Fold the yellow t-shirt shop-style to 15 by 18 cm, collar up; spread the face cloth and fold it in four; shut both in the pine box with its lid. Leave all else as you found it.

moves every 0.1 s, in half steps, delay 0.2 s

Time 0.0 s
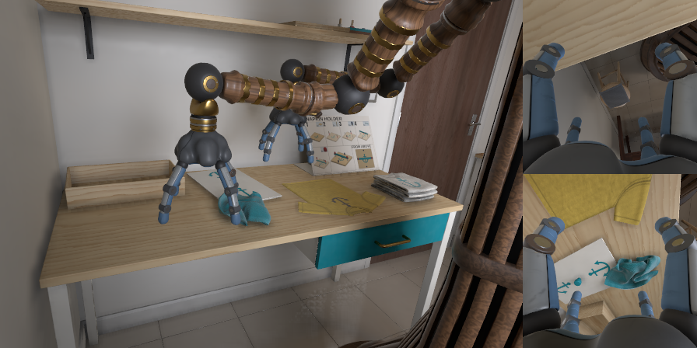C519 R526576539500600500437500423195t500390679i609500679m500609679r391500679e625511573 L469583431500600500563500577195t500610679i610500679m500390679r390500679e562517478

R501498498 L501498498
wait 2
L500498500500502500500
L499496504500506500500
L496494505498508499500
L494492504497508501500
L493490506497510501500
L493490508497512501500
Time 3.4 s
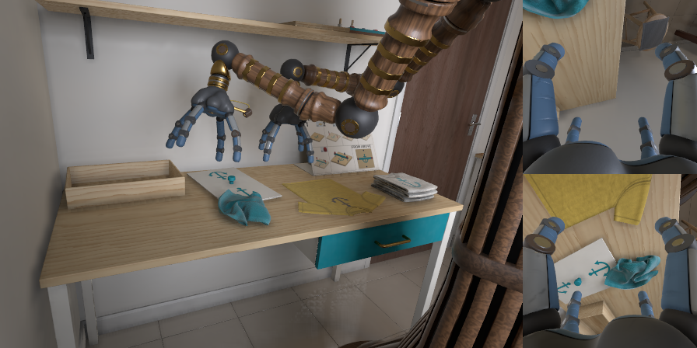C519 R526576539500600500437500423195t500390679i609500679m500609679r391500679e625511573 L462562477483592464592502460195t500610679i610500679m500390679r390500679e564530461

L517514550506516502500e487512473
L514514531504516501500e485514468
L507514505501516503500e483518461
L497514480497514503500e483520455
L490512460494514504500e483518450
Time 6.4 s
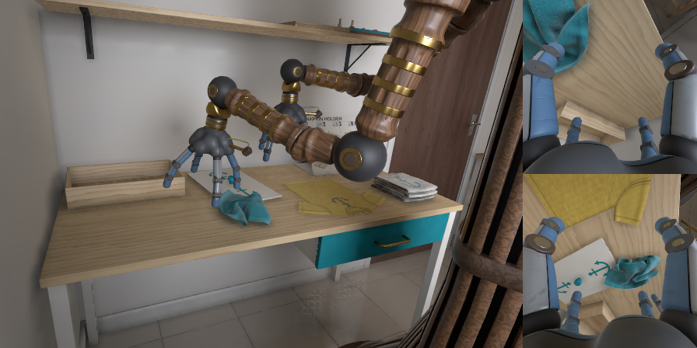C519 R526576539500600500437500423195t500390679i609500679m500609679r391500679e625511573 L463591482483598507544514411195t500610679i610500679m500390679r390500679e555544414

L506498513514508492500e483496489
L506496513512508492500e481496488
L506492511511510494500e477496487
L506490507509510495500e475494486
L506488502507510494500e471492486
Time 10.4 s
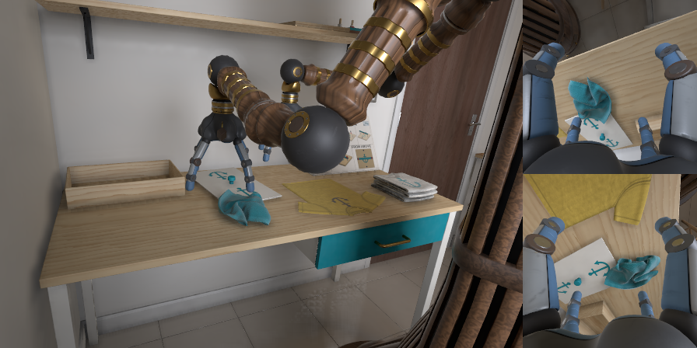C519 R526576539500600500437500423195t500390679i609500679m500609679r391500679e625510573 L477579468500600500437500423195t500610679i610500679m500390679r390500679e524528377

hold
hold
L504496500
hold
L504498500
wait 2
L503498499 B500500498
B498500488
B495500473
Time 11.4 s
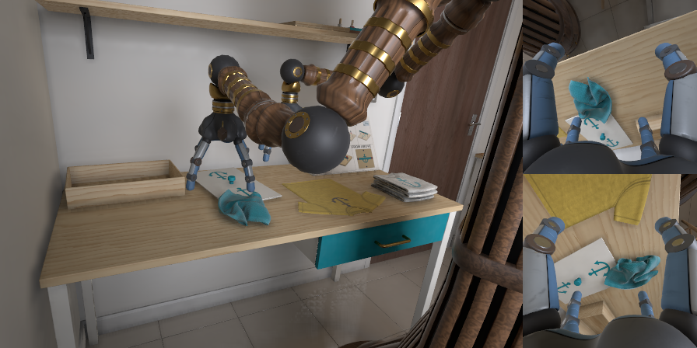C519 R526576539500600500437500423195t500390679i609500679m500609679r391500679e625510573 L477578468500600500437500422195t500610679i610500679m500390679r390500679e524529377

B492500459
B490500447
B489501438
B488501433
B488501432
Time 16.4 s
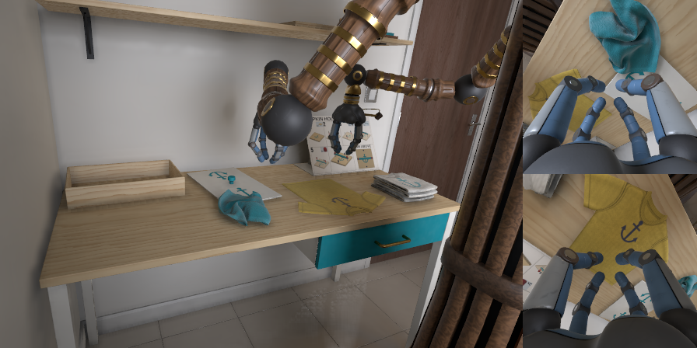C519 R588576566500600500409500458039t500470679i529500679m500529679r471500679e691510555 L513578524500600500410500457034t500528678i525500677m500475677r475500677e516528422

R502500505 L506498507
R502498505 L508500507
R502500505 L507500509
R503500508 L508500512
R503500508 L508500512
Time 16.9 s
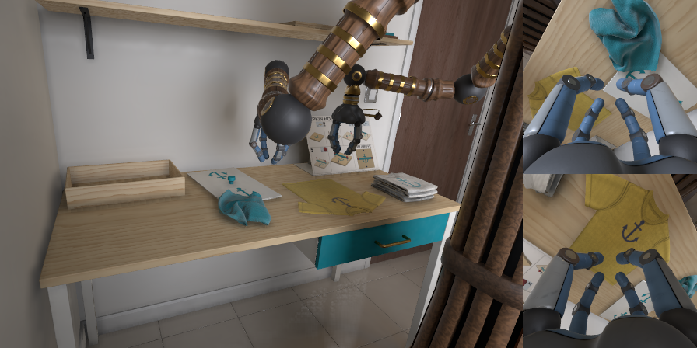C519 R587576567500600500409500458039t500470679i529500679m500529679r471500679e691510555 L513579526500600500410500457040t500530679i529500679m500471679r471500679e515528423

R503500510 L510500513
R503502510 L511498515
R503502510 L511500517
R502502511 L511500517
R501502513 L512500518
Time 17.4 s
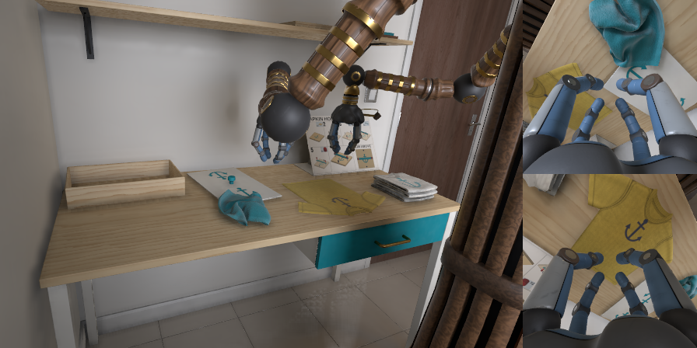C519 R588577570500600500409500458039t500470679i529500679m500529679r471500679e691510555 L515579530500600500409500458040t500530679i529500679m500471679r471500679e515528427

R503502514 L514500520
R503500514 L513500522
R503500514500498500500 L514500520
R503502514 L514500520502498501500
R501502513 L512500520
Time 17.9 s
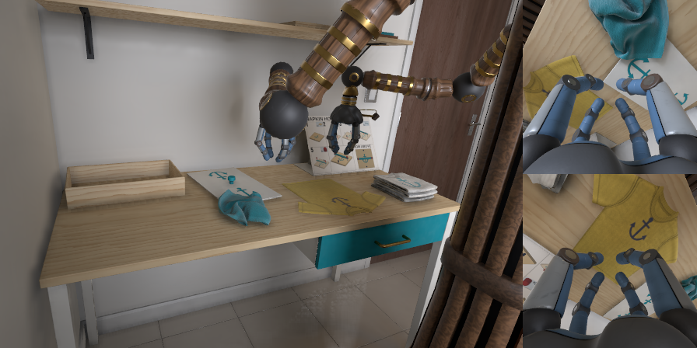C519 R588578574500600500409500458039t500470679i529500679m500529679r471500679e690509556 L518580536500600499410500457040t500530679i529500679m500471679r471500679e515527433

R502502511 L512500520
R502502511 L513502522
R501502513 L515502523
R503502514 L514500520
R503502514 L512500520
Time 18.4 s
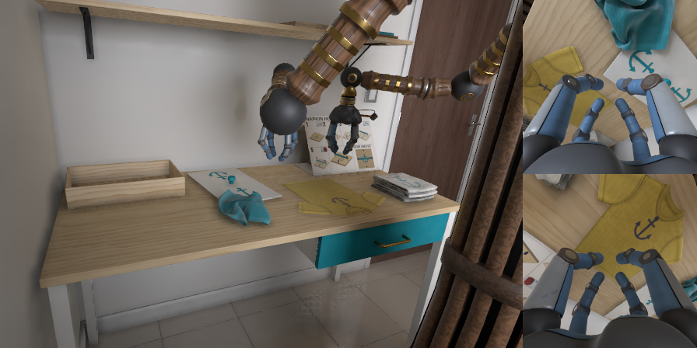C519 R588579578500600500410500457039t500470679i529500679m500529679r471500679e690508557 L521580542500600500410500457040t500530679i529500679m500471679r470500679e515526439

R501502513 L514500520
R501500513 L512500520
R503500514 L512500520
R503502514 L512500520
R503502514 L513500522
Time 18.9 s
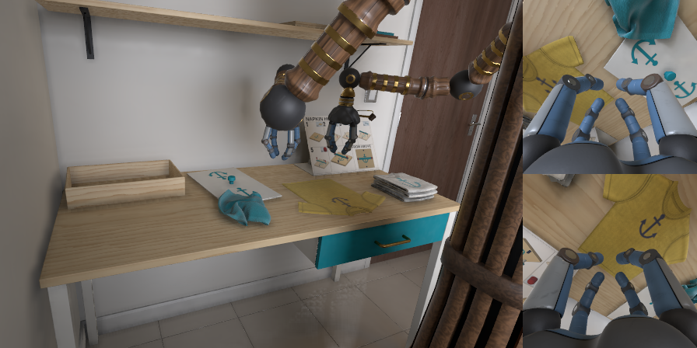C519 R587580583500600500410500457039t500470679i529500679m500529679r471500679e689507558 L524581548500600500410500457040t500530679i529500679m500470679r470500679e515525445

R501502513 L513500522
R501502513 L512502520
R501502513502498501500 L514502520
R503500514 L514500520
R503500514 L514500520500498500500
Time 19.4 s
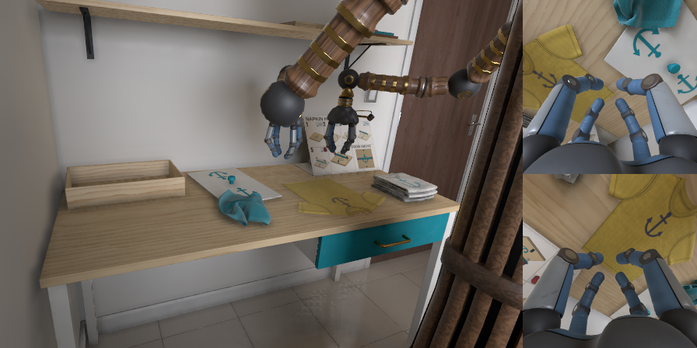C519 R588581587500600500410500457039t500470679i529500679m500529679r471500679e688506559 L527582555500600500410500457040t500530679i530500679m500470679r470500679e515523452

R501502513 L514500520
R501502513 L512500520
R501502513 L511500521
R502502511 L512500520
R502502511e492488510 L514500520
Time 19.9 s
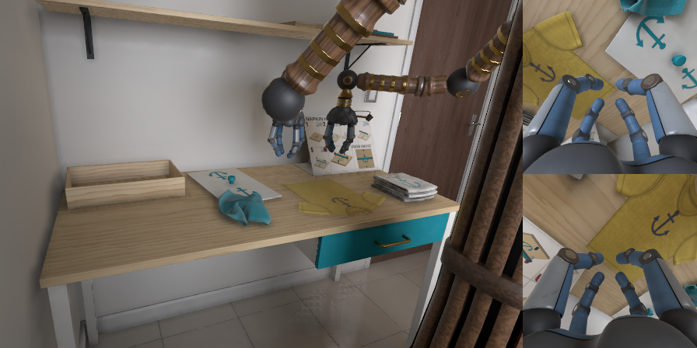C519 R588582592500600500410500456039t500470679i529500679m500529679r471500679e687505560 L530582561500600499410500456040t500530679i530500679m500470679r470500679e515521458

R501500513 L514500520
R501500513 L512500520
R501502513 L511500521
R503502514 L511500521
R501502513 L514500520
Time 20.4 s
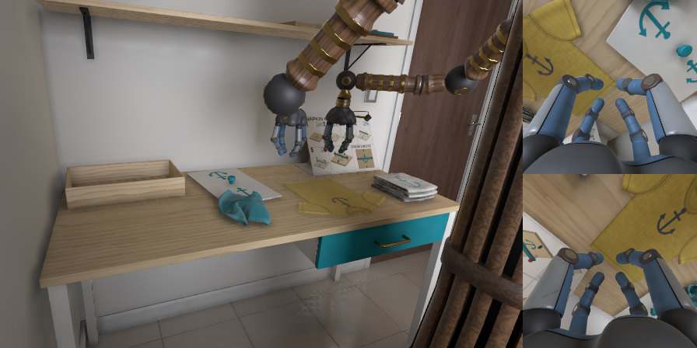C519 R588582596500600500410500456039t500470679i529500679m500529679r471500679e686503561 L533583567500600499410500456040t500530679i530500679m500470679r470500679e517519465

R501502513499498502500 L512502518
R502500511 L511500517
R502500511 L511500517
R501500509 L511500517
R501500509 L508500514
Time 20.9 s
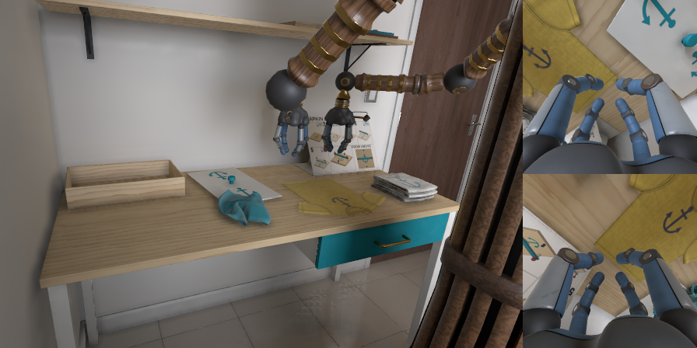C519 R588583600500600500410499455039t500470679i529500679m500529679r471500679e685502562 L536584574500600499410500456040t500530679i530500679m500470679r470500679e518516471

R502500507 L508500512
R502500507 L507500509502498501500
R502500507 L507498509
R500500504 L505498509
R501500503 L503498508
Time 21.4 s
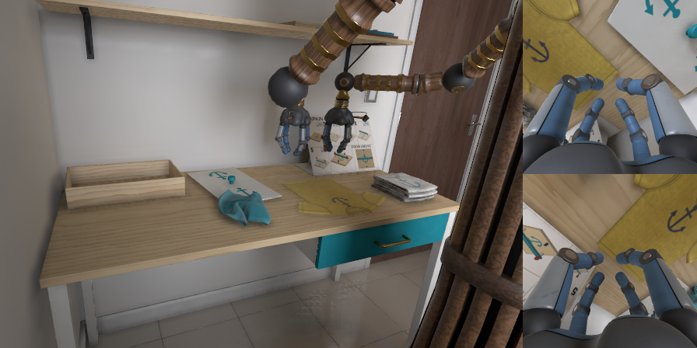C519 R588584603500600500411499455039t500470679i529500679m500529679r471500679e684501562 L538584578500600500411500455040t500530679i530500679m500470679r470500679e519515475

R501498503 L504498506
R501498503 L503500503
L504500501
R502498501
hold
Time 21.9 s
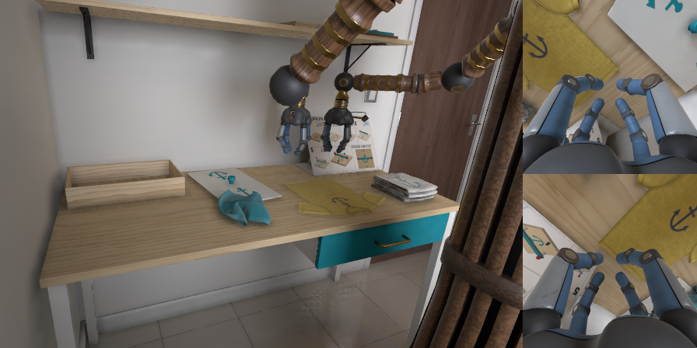C519 R588584605499600500411499455039t500470679i529500679m500529679r471500679e683501563 L539584581500600500411500455040t500530679i530500679m500470679r470500679e520514477

hold
L501498498
hold
hold
R501498496
L499498497
R501498496
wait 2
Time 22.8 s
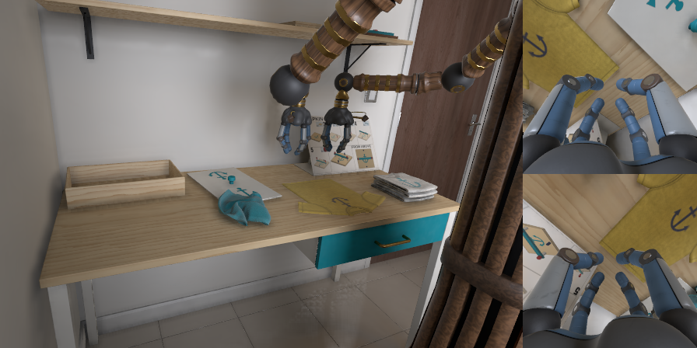C519 R588584605499600500410499455039t500470679i529500679m500529679r471500679e683501563 L539584581500600500411500455040t500530679i530500679m500470679r470500679e520513478

L501500498
R501508498e490506503 L501508498e496502509
R501522498e490520503 L501522498e496516509
R501536498e490534503 L501536498e502532507
R501546498e491540501 L501546498e503538508
R501552496e490544498 L501552496e504540506
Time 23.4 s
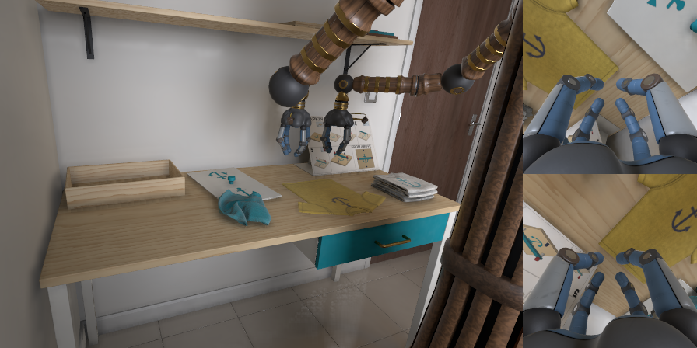C519 R588587605499600500411499455039t500470679i529500679m500529679r471500679e683503563 L539587581500600500411500455040t500530679i530500679m500470679r470500679e520515478

R501544496e490540498 L501544496e504538506
R501534498e491536501 L501534496e502534507
R501532498e492534503 L501532498e501534509
R501536496e492538503 L501538498e501536509
R501538498e491540501 L501540498e502538507
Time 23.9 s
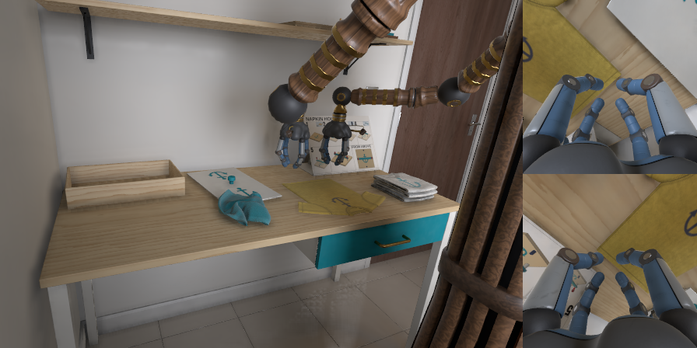C519 R588600605500600500411499455039t500470679i529500679m500529679r471500679e683515562 L539600581500600500411500455040t500530679i530500679m500470679r470500679e520527478

R501540498e491540501 L501540498e502538507
R501540498e491540501 L501540498e502538507
R501534498e493538502 L501534498e502536507
R501522498e494532504 L501522498e499532508
hold
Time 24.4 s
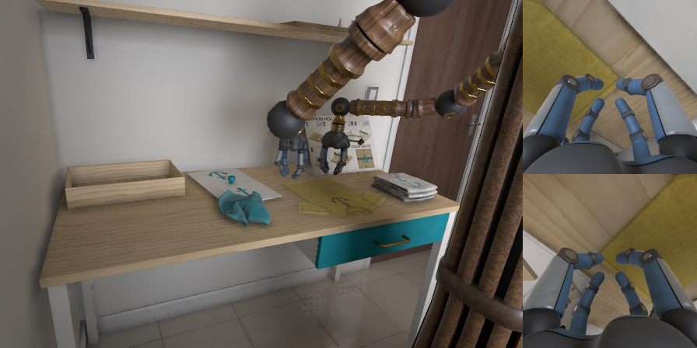C519 R588611605500600500411499455039t500470679i529500679m500529679r471500679e683526562 L539611581500600500411500455040t500530679i530500679m500470679r470500679e520538478

hold
hold
R501502496
hold
L501500498
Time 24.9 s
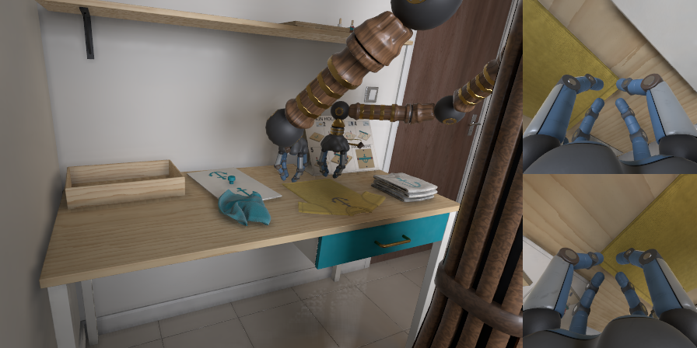C519 R588614605499600500410499455039t500470679i529500679m500529679r471500679e683530563 L539614581500600500411500455040t500530679i530500679m500470679r470500679e520543478

R501502498 L500502496
R501506498 L500506496
R501510498501500498500 L500510496
R503512499 L501514496
R500514500 L500516496
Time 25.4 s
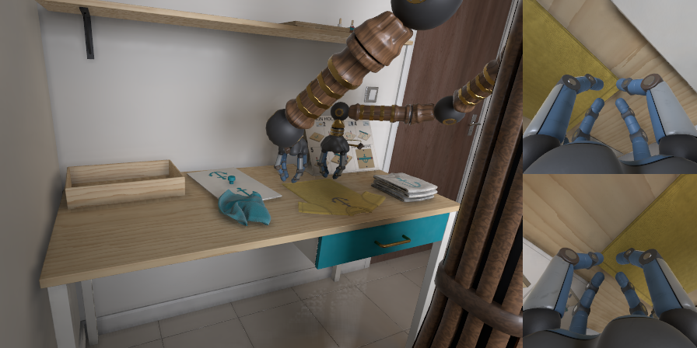C519 R588615605499600500411499455039t500470679i529500679m500529679r471500679e683531563 L539615581500600500411500455040t500530679i530500679m500470679r470500679e520543478

R500514500 L500514496
R501512498 L500510496500502500500
R501508498 L500506496
L501502496
hold
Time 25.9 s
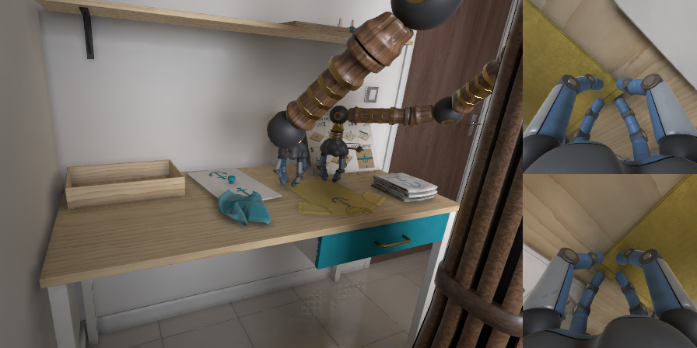C519 R588619605500600500410500455039t500470679i529500679m500529679r471500679e682532562 L539619580500600500410500456040t500530679i530500679m500470679r470500679e521544477

L501498498
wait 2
R501502498 L501500498
R501504498 L501502498
R501504496
R501502496 L501502498
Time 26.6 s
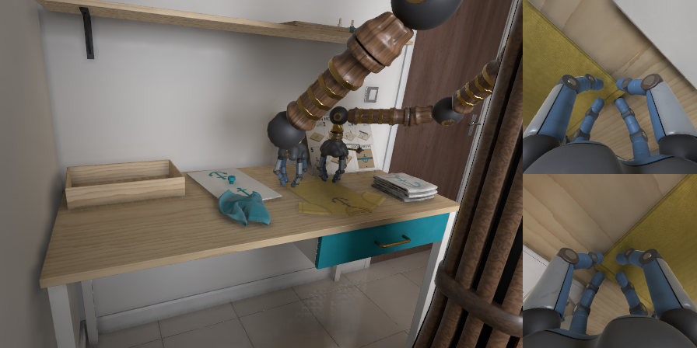C519 R588620605500600500410500455039t500470679i529500679m500529679r471500679e681532562 L539620580500600500410500456040t500530679i530500679m500470679r470500679e521544477

R501502498 L501502498
R501502498i501500500 L501504498
hold
Rm500501500
R501502498 L501500498
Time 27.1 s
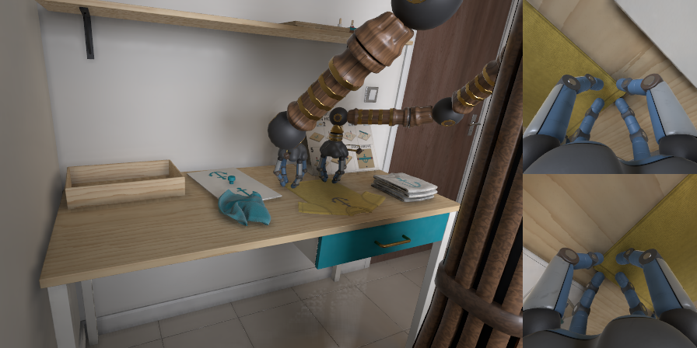C519 R588621605500600500411500455039t500470679i529500679m500529679r471500679e681532562 L539621580500600500410500456040t500530679i530500679m500470679r470500679e521544477

L501502498
Rm500502501
Ri502501501
hold
Rm501502501r499500500
hold
R501504498 L499502497
Rm500503501
R503502497i502501501 L501504498m500499501
L501504498i501500501
R501504498
hold
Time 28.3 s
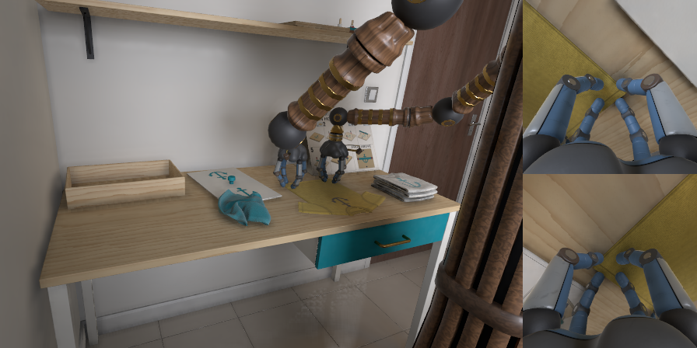C519 R588621605500600500411500455040t500470679i529500679m500530678r470500679e681532561 L539621580500600500410500456039t500530679i529500678m500471678r470500679e521544477

Li502499501m500498501
Ri503500501m501503502
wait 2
Rt500505500i496500501m500496501r505500500 Lt500495500i496500500m500504500r505500500
R500504496i496500500 L503504499m500505500
R498504495t500505500i495500500m500495500r505500500 Lt500495500i495500500r505500500
Rt500505500i495500500m500495500r506500500 L503504499t500495500i496500500m500505500r505500500
R499502497t500505500i495500500m500495500r505500500 L503502499t500495500i496499500m500504500r505500500
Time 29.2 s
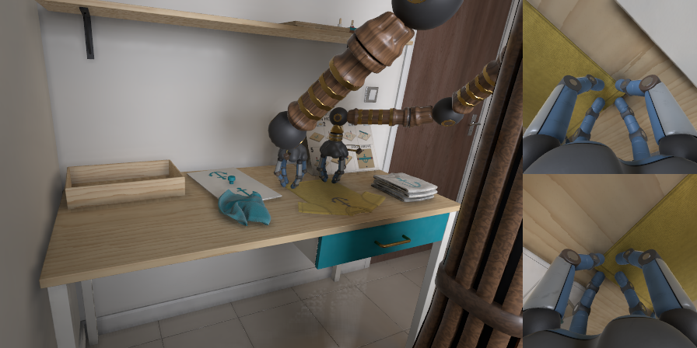C519 R587621605500600500411500455033t500474679i527500679m500527679r473500679e681532561 L539621580500600500410500456033t500526679i527500678m500473679r473500679e522544477

R499502497t500505500i495500500m500496500r506500500 L504502500t500495500i496499501m500504501r505500500
R499504497t500505500i495500500m500495500r506500500 L504504500t500495500i496499501m500504501r505500500
R499504497t500505500i495500500m500495500r506500500 Lt500495500i496499501m500504501r505500500
R499504497t500505499i495501500r506500499 L503504499t500495500i495499500m500505500r506500500
R499504497t500506499i495501500m500495500r506500499 L504504500t500494500i495500500m500506500r506500500
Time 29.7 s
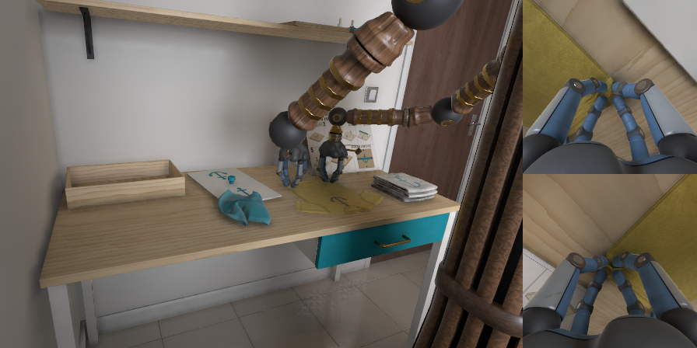C519 R586621604500600500411500455019t500481679i520499679m500520679r481500679e680532561 L540621581500600500410500456019t500519679i520501679m500480679r480500679e522544478

R498502499t500505500i495501500m500495500r506500499 Lt500494500i495500500m500506500r506500500
R499504497t500504500i495500500r506500500 L503506499500500500500t500494499i495500500m500503500r507500499
R499504497t500505500i495500500m500495500r507500499 L503506499t500493499i494499500m500500499r508500499
R499504497t500507499i494500499m500499499r503500498 L505506498t500496498i498499499m500502499r504500498
R497506497t500504499i495500499r502500498 L505506498t500486492i484499490m499518490r519500488
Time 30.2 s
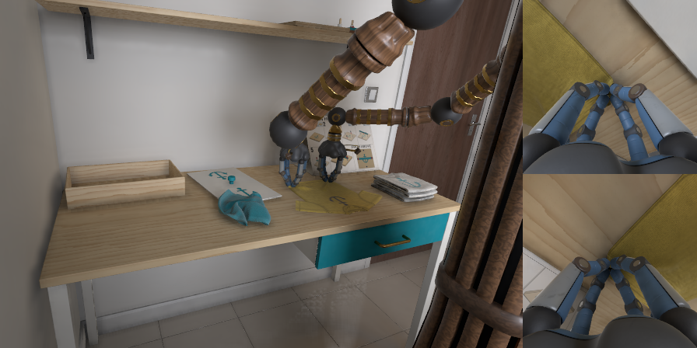C519 R586620604500600500411500455008t500487680i514500679m500515679r486500680e679532561 L541621581500600500410500456008t500513680i514501680m500485680r486500681e522544478

R499504497t500513492i483501490m501483491r520499489 L504506500t500476485i470500479m499533480r533501477
Rt500522485i470501479m501469480r534498478 Lt500469479i461500470m499540470r543501467
Rt500529479i461501468m501459470r544498467 L503502497i464501472
Ri461501469
Rr543499467
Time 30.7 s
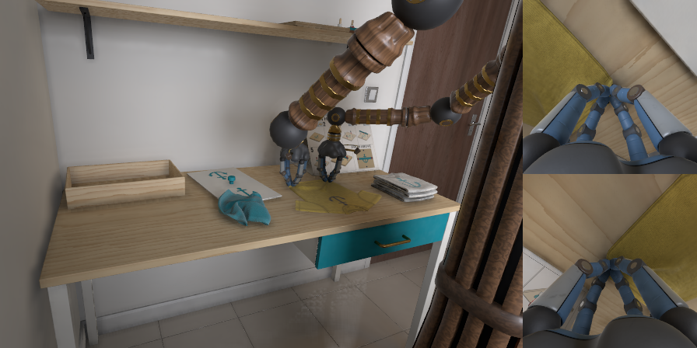C519 R585620604500600500411500455004t500490680i511499680m499513679r487501681e679532561 L541621582500600500410500456001t500510680i510499678m502489678r488499680e523544479

L501504496
R501502498
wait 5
R503500499 L503500497
R503494499 L503494497
R503484499 L503484499
R503476499 L501472498500498500500
R501470498502500501500 L501466498
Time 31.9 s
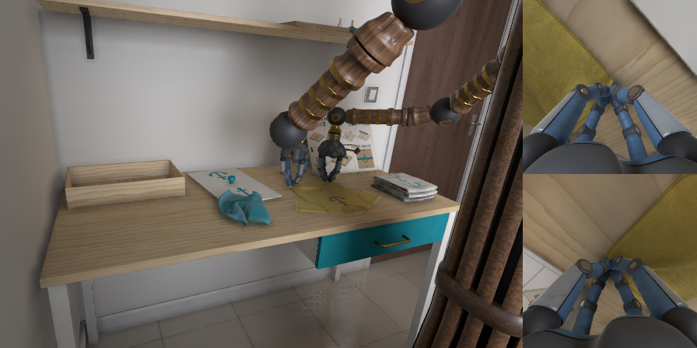C519 R585620604500600500411500455002t500491679i511498679m499512679r487501681e679532561 L542621581500600500410500456001t500510680i510499678m502489678r488499680e523544478

R503466499504500501500 L503464499502500501500
R505464498506500502500 L503464499506502502500
R503466497506500502500 L503464499507502503500
R503466497506502502500 L503464497505500504500
R505464498507502503500 L503464499505500504500
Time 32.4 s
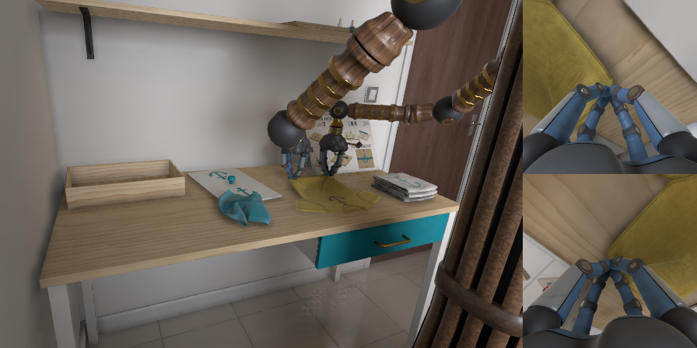C519 R586612604499600503411500455001t500491679i511498679m500512679r488501681e683531562 L542612582499600502410500456001t500510680i510499678m502489678r488499680e521544478

R503466497507500503500 L503468499507502503500
R503470497506500502500 L503470499506502502500
R503476497e506490507 L503478499504500501500
R503484497502500501500e502490507 L503486499
L501494498
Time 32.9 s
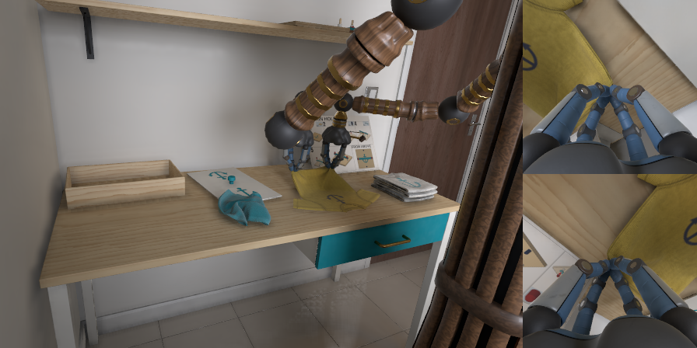C519 R586603604496600509410501456001t500491679i511498679m500512679r488501681e688530563 L543603582496600508410500457001t500510680i510500678m502489678r488499680e519544476

hold
hold
hold
Rr538499469
hold
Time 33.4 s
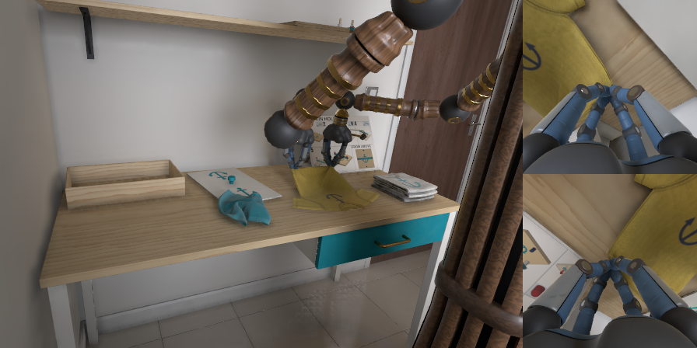C519 R587601604496599510410501456000t500492679i511499679m499511678r492501679e689529564 L543601582496600509410500456001t500510680i510500678m502489678r488499680e519544476

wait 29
R501496498502500501500 L501496498502500501500
R501492498 L503492499
R503484497504502501500 L503486497504500501500
R505478498505502504500 L505478498506502502500
R508472497507500505500 L505472498507502503500
R510466497509500504500 L504466500509500506500e489494500
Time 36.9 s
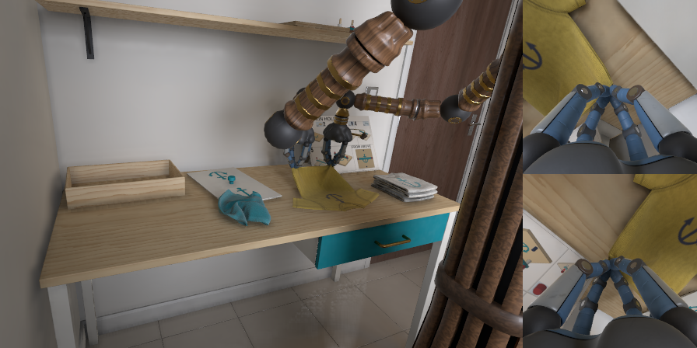C519 R587600604495599511410501457000t500491679i511499679m499511679r491501679e690529564 L543600582495599510410500456001t500510680i510499678m502489678r487499680e519544475

R509460499509500504500 L507458498510500506500e489492500
R509454499511502504500 L509454499513500505500
R511450500513502505500 L509452499513502505500
R511450500512500507500 L509450499512502507500
R509448499512502507500 L506448500512500507500
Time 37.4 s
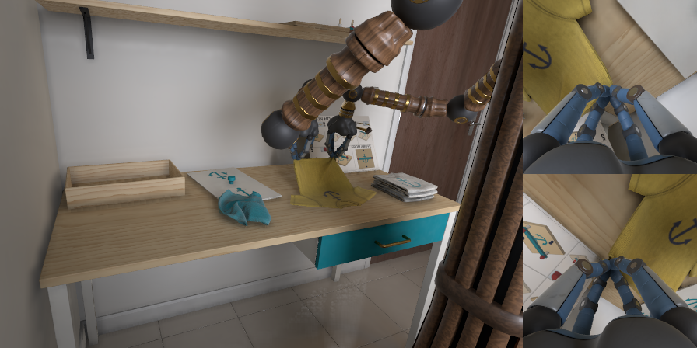C519 R589590604491598520409500458000t500491679i511499679m499511679r491501679e696529564 L544590583491598520410500457001t500510680i510500678m502489678r487499680e516544473

R509448499513502505500e519488505 L508448501513500505500
R509450499513500505500e519486507 L506448502515502506500
R508450501515500506500e517488505 L506450500514502508500
R506448500514500508500e516490502 L506450500514500508500
R506448502516500508500 L506448502517500507500
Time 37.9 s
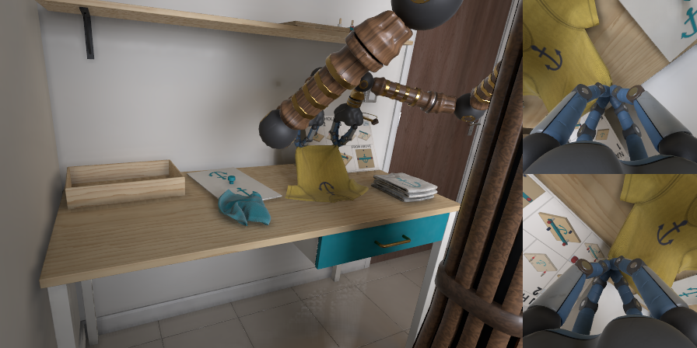C519 R591576605485594532409500458000t500491679i511499679m499511679r491501679e703527564 L546576584486594532409500458001t500510680i509500677m502489678r488498680e514543472

R505450504517500507500 L505448504517500507500
R502450505517500507500 L504448506517500507500
R501448509517502507500 L502450507516500508500
R501450509517502507500 L499450508516500508500
R501450509517500507500 L501450509517500507500e487488506
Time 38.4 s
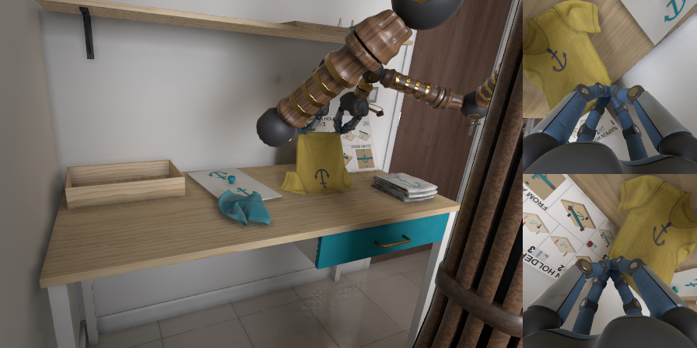C519 R592562607479587545409500458000t500491679i511499679m499511679r491501679e708524564 L548562586480587546409500459001t500510680i509500677m502489678r488499680e513542472

R499450508517500507500 L502450507517500507500e487486506
R499452508514500508500 L499452508515500506500
R498454510512500507500 L496454509513500505500
R498460510511500504500 L496460509511500504500
R497466507509500504500e500482511 L497466507509500504500
